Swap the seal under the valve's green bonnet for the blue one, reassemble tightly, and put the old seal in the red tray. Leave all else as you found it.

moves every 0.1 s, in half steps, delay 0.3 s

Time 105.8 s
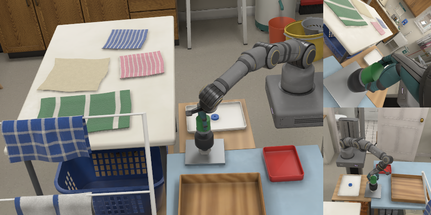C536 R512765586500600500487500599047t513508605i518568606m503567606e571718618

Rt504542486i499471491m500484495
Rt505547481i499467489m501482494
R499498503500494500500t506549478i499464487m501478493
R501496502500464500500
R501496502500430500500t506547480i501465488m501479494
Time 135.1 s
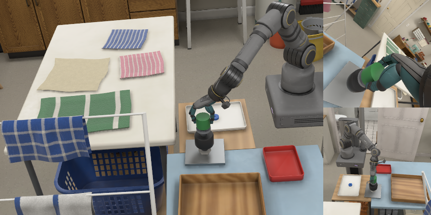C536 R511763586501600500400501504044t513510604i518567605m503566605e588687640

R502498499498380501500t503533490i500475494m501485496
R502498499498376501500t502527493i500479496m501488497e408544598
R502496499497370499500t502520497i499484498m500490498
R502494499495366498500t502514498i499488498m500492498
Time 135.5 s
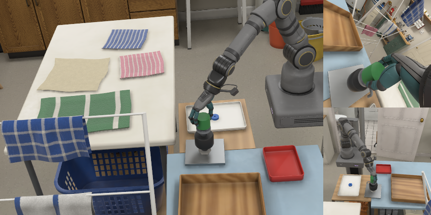C536 R511763586500600502422501437043t513511604i518568605m503566606e584686652

R502492499495364498500t502510499i499491499m501493499
R501492502497364497500t503510499i500492499m501494499
R501494504497364497500t503516498i500490499m501494499
R501494504499368498500t503526495i499484497m501491497
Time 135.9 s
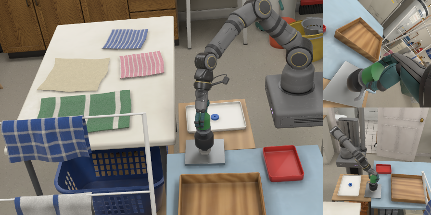C536 R511763585499600501486501401045t512509604i518567605m503566606e567699665

R503494503499382498500t503537489i499476494m501487496
R504490505499420498500t502538489i499475494m501486496
R504490505t501536489
Rt501534490i499477494m501487496
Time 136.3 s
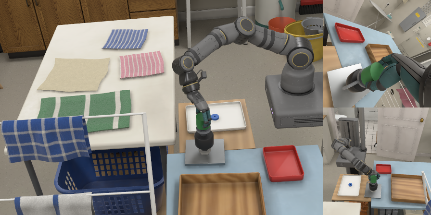C536 R511762585499600500558500419044t515510605i518567605m503565605e554717655

Rt501530492i499480495m501489497
Rt500524495i500483497m501491498
R501498502t499520497i500487498m501493498
Rt499517498i500489499m500494499
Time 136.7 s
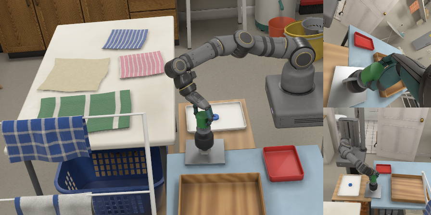C536 R512761585500600500572499430043t514510605i517567605m503565605e554721648

R501496502t499514498i499491499
R501480502t500516498
R501456502t501522496i499486497m501492498
R518442490496504506500t502531493i499480496m501489497
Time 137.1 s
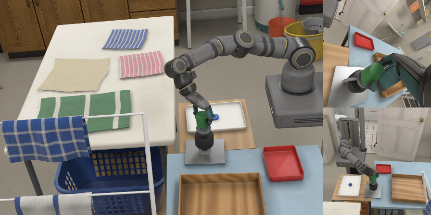C536 R512761585500600500572500430045t513509604i518567605m503565606e554721648

R546442473489510512500t503535491i499478495m501487497
R572458458481514519500
R592478448474518522500t503533492i499479495m501488497
R600496446468518524500t502531493i499480496m501489497
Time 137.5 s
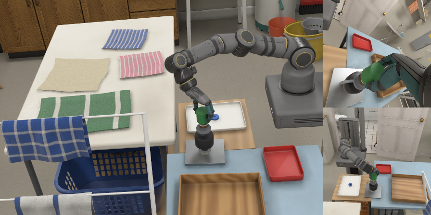C536 R514754583498600498570500429044t513509604i518566605m503565606e555716649

R601506445465518521500t502527494i499483496m501491497e546444581
R601522443464518517500t501523496i499486498m500492498
R599540444465518510500t501520497i499488498m500493498
R588564448478518499500t501519497
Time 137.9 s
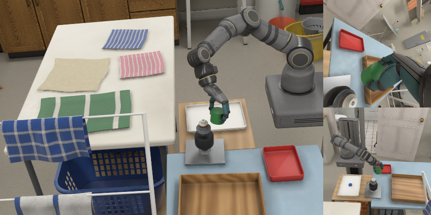C536 R529751574483597483563497422044t513509605i518566605m503565606e563703664

R571586454497518486500i500488498m501494498
R549600464513518476500t501521497m501493498
R531606474524518472500t502527495i500484497m501491498
R517610483529518473500t502532492i499480495m501489497
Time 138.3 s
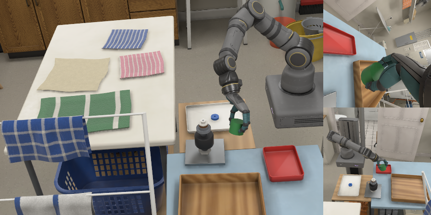C536 R543760564479594473554488417044t513509604i518566605m503565605e565701668

R507612491531518474500i499479495
R501610496528518477500
R499602498524516483500t502530493i499481496
R498584501516512490500t502529493i498482496
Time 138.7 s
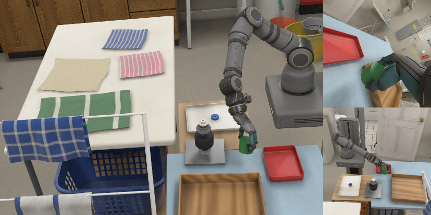C536 R548779561493599489544493410044t513510604i518566605m503565605e562705657

R500564500t502524495i498485497m500491498
R501540502t501511499i499493499m500496499
R501520502t499500500i501500500m501500500
Rt500499500i501501500m500501500
